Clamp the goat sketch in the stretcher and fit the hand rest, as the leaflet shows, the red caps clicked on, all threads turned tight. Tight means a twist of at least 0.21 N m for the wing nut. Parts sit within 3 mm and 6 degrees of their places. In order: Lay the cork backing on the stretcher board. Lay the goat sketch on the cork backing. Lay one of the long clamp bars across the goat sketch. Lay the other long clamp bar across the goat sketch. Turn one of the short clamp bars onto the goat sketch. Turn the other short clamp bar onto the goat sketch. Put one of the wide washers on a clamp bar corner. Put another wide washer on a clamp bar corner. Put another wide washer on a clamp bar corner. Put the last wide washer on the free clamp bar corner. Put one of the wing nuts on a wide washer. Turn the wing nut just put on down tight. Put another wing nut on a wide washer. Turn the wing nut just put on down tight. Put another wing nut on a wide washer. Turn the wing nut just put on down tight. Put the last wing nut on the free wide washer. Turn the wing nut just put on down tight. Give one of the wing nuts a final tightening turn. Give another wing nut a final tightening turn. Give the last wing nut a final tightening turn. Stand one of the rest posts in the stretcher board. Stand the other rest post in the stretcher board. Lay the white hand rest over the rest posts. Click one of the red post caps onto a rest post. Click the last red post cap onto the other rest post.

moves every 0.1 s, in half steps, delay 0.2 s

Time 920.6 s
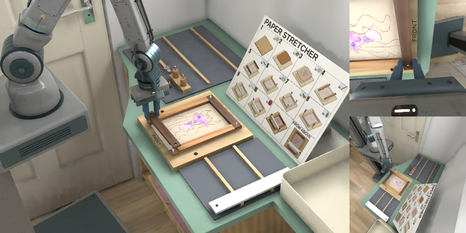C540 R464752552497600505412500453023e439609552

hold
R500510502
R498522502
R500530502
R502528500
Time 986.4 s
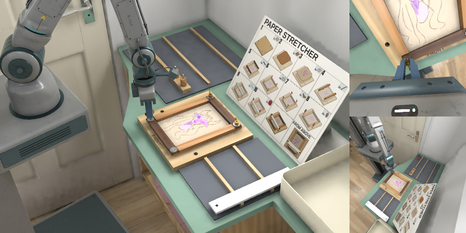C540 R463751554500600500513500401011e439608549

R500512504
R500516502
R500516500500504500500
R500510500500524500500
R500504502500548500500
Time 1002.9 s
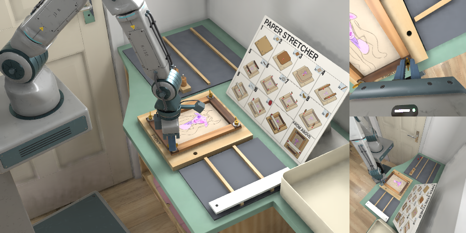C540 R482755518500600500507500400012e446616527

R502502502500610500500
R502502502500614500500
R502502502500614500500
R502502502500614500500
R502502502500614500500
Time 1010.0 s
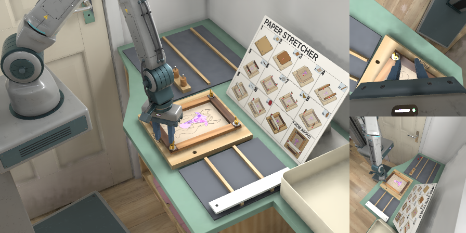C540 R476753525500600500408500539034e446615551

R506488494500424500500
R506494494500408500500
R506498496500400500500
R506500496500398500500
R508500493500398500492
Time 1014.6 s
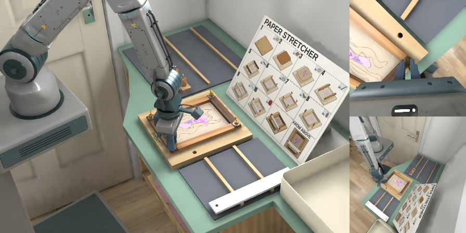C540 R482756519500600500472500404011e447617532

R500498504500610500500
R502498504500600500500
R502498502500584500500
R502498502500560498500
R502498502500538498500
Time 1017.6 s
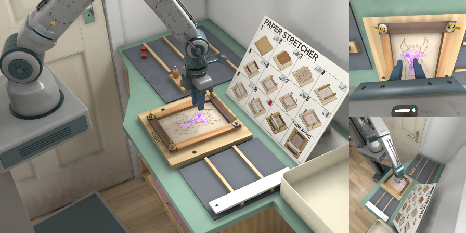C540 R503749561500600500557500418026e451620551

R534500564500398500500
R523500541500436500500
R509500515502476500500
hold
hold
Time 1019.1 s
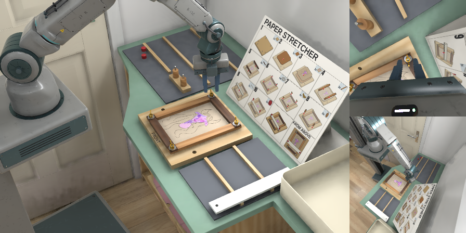C540 R514751581500600500600500501026e459630551

R500520500500506500500
R500508500500502500474
hold
hold
hold
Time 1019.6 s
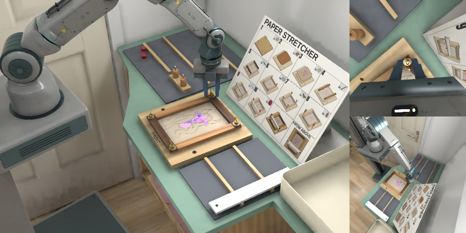C540 R514755581500600500599500487013e460633553

R500500500500502500500
R500500500500520500500
R500500500500546498500
R500500500498576500500
R500500500498600500500
R500500500500610500500
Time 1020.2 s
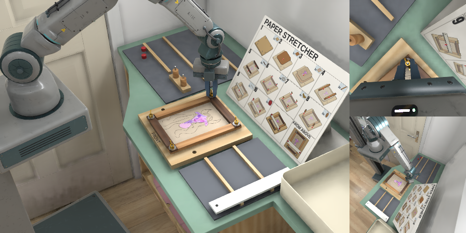C540 R514755581500600500596500473011e460632555

R500500500500612498500
R500500500500612500500
R500498500500612500500
R500498500500612500500
R500498500500614500500
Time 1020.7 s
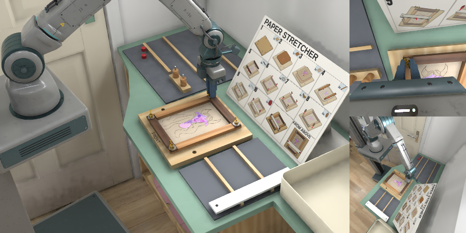C540 R514755581500600500534500406011e457631565

R500498500498614500500
R500498500498612500500
R500498502500600500500
R500498502500586500500
R500498502500562500500
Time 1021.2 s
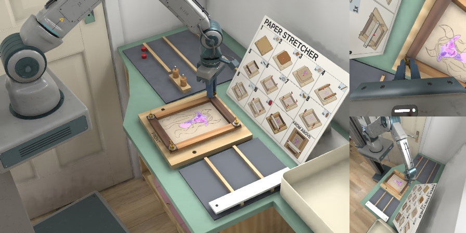C540 R514755581500600500440500420011e454633575

R500498502500540500500
R500498500500520500500
R500498500500510500500
hold
hold
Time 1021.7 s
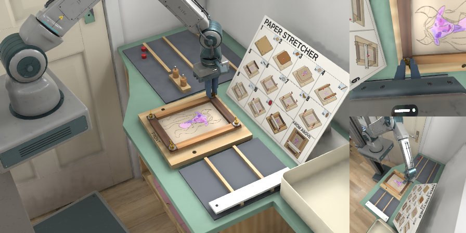C540 R514755581500600500411500455011e452634580

R500498502500504500515
hold
hold
hold
R498492498
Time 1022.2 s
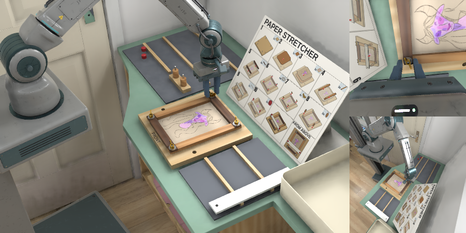C540 R514755581500600500410500457026e452634580

R498478498
R503470492500484500500
R512472475500452500500
R519482459500422500500
R523492448500404500500
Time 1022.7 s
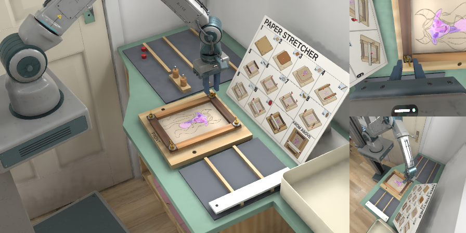C540 R514751580500600500413500450026e451632579

R525496446500396500500
R527498446500392500500
R526500444500392500500
R526502444500392500500
R527500446500390500500
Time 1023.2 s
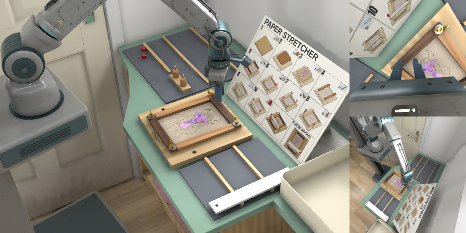C540 R520749569500600500474500403026e456630564

R525500446500390500500
R524500444500392500500
R524502444500392500500
R525502448500396500500
R525504452500404500500
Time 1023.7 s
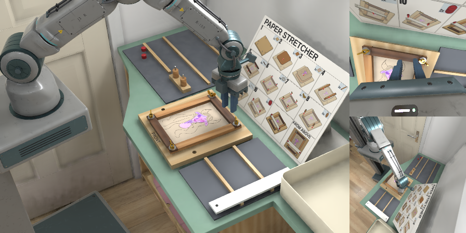C540 R527749553500600500573500431026e461633546

R518504465500428502500
R509502481500464500500
hold
hold
hold
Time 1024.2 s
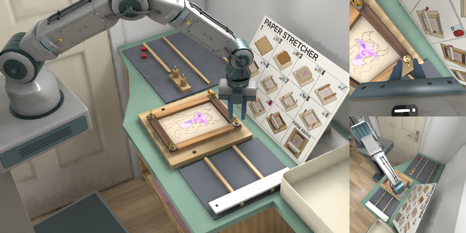C540 R532750544500600500599500485026e463637533

R500512500500506500500
R498522500500508500500
R498526502
R500522500500502500500
R500514500
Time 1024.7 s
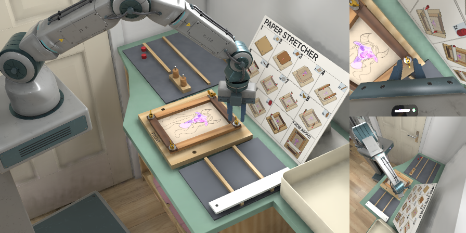C540 R532753544500600500598500482026e464638533

R500506500500500500474
R500500500
hold
hold
R498500500500504500500
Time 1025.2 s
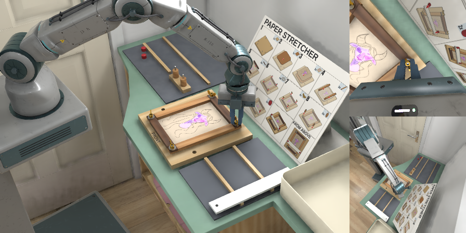C540 R532755544500600500598500482011e465640534

R500500500500522500500
R500500500500544500500
R498500500500570500500
R498500500500592500500
R498500500500604500500
R498500500500606500500
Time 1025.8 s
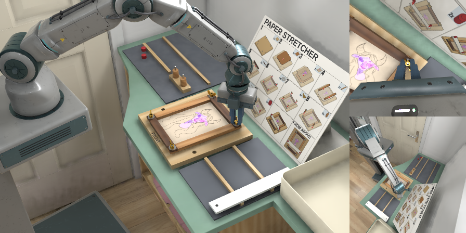C540 R532755544500600500592500461011e465640536

R498500500500604500500
R498498502500604500500
R498498502500606500500
R498498502500606500500
R498498502500606500500
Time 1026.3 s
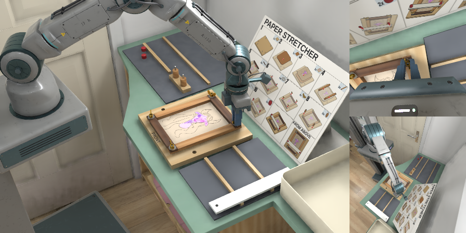C540 R532755544500600500517500401011e465639545

R498498502500606500500
R498498502500606500500
R498498502500604500500
R498498502500596500500
R500498504500582500500
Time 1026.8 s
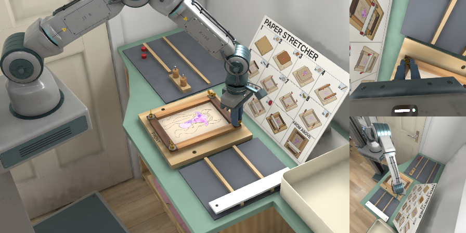C540 R532755544500600500431500428011e464641555

R500498504500560500500
R500498504500538500500
R500498504502522500500
hold
hold
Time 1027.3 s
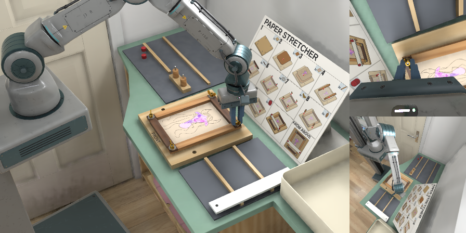C540 R532755544500600499402500479012e464643560

R500498504500504500514
hold
hold
hold
R500498500
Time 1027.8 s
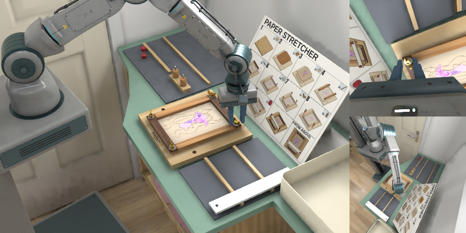C540 R532755544500600499402500483026e464643561

R498484500
R494470500500496500500
R474468504500470500500
R450478509500440500500
R429488513502412500500
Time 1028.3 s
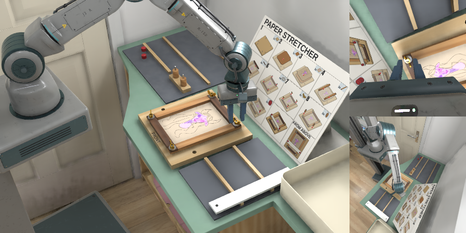C540 R532753544500600500401500483026e463640561

R417494515500398500500
R413498516500392500500
R413500518500390502500
R413500516500390502500
R411500516500390502500
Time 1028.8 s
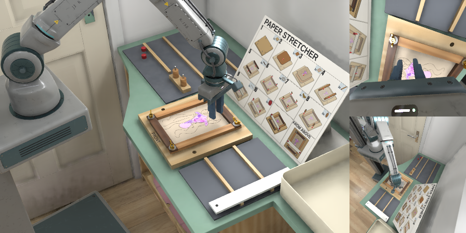C540 R514749548501600500441500420026e454625556

R411500518500392502500
R413500518500392500500
R413502516500392500500
R411502516500390502500
R413500518500390502500
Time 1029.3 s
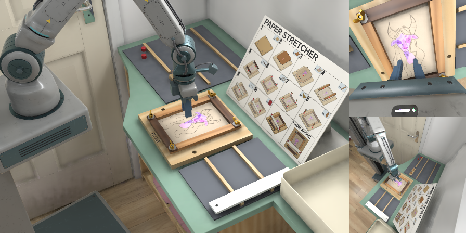C540 R491749552500600500534500406026e446615548

R415500518500394502500
R421502515500402500500
R433504512500416500500
R458504507500450500500
R484502503500482502500
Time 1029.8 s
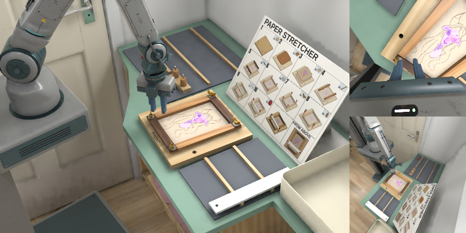C540 R469749556500600500597500474026e439608544

hold
hold
R500508500500522500500
R502518502500540500500
R502526502500534500500
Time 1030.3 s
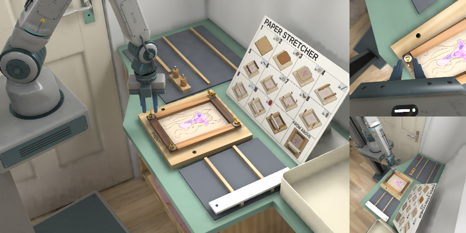C540 R463750557500600500600500496026e438608544

R502526500
R500516500
R500506500500500500475
hold
hold
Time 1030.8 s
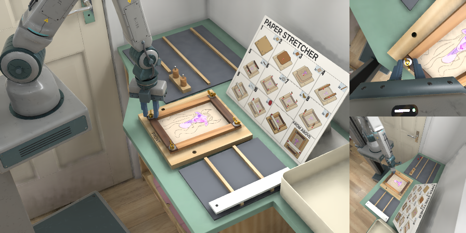C540 R464755557500600500597500476026e442611548

hold
R502500500500504500500
R502500500500522500500
R502500500500548498500
R502500500500578498500
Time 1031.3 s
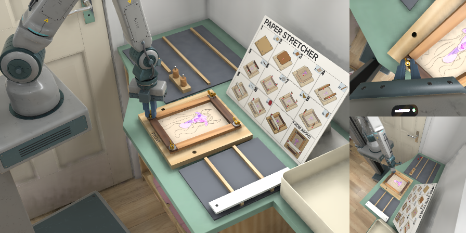C540 R463755557500600500597501474011e442611548

R500500500500602500500
R500500500500612500500
R500500500500614500500
R500500502500614500500
R500498502500614500500
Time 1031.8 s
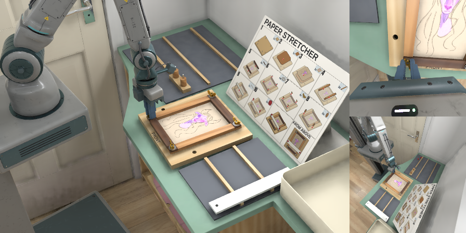C540 R464755557500600500549500413011e442611552

R500498502500614500500
R500498502500614500500
R500498500500616500500
R500498500500614500500
R500498502500602500500
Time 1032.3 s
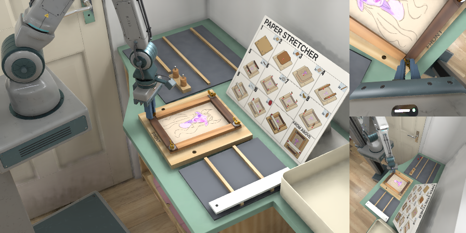C540 R464755557500600500451500413011e441611558

R500498502500586500500
R500498500500562500500
R500498498500540500500
R500498498500520500500
R500498498500510500500
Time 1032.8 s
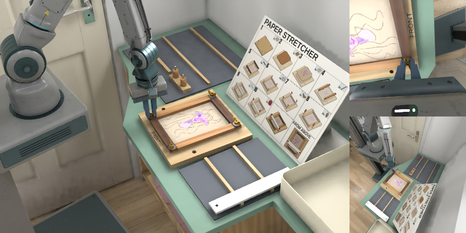C540 R464755557500600500406500467011e439612565

hold
hold
R500498498500504498515
hold
hold
R500500502
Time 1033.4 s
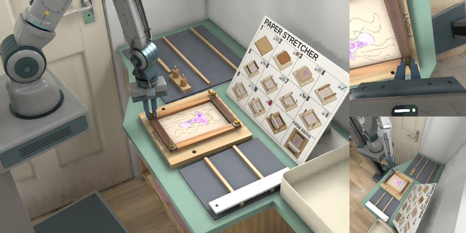C540 R464755557500600500404500472012e439612565

R500492502
R500478500
R502462506
R507454516500498502500
R523460539500494502500
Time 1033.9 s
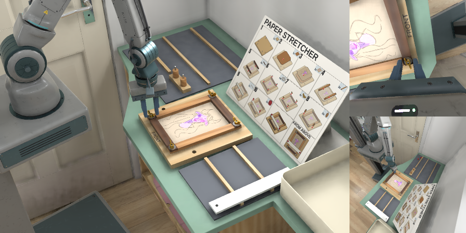C540 R464753557500600500404500473026e437611566

R541476570500490500500
R554490593498488500512
R561496602498488500500
R561498602500486500500
R561500602502486500500
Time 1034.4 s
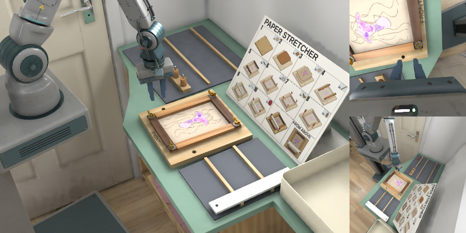C540 R471745570500600500405500468039e429610577

R559502600500486500500
R557506599500486498500
R545514581500488498500
R529526550
R514526523502498500500
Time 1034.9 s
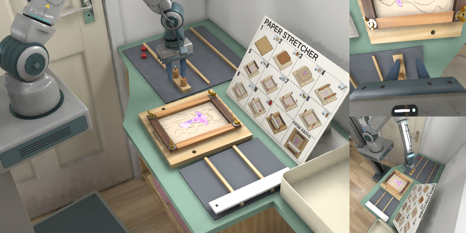C540 R486745597500600499410499456038e430619592

R504514506
R502502500
hold
hold
R500512498
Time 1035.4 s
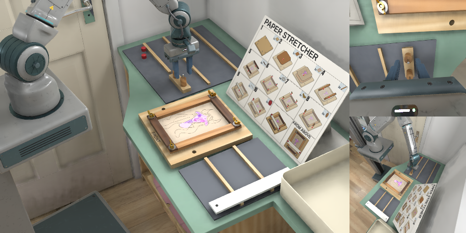C540 R490750604500600500411500454038e433625596

R498524496
R498532498
R498528500
R500516500
hold
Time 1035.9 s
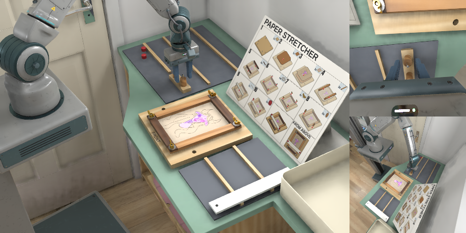C540 R490754603500600500411500454038e434627597

hold
R498500500500500500462
hold
hold
hold
hold
